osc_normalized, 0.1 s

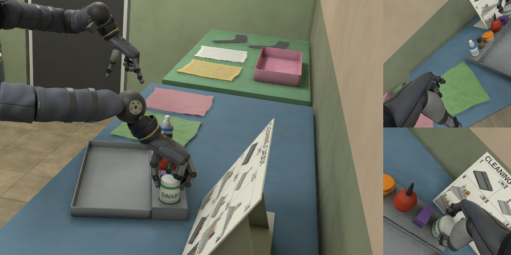R 551 -501 80, 1 -1 -100, 99 -15 1, 41, tips 16 19 124, 23 75 125, 6 75 125, -10 42 56, -22 42 51. L 505 53 172, 0 0 -100, -91 42 0, 70, tips 15 11 123, 15 -104 124, 6 -44 75, -10 -40 66, -21 -39 60. Base. Camera 286 -1568 669, 25 89 -37, 97 -24 9

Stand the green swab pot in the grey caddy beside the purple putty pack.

[0.000, 0.000, 0.000, 0.000, 0.000, 0.000, 0.45, 0.002, -0.007, -0.002, -0.001, 0.007, -0.001, 0.000, 0.000, 0.000, 0.000, 0.000, 0.000, 0.000, 0.000, 0.000, 0.000, 0.000, 0.000, 0.000, 0.000, 0.000, -0.41, 0.000, -0.032, 0.003, -0.003, 0.025, 0.004, 0.000, 0.000, 0.000, 0.000, 0.000, 0.000, 0.000, 0.000, 0.000, 0.000, 0.000, 0.000]
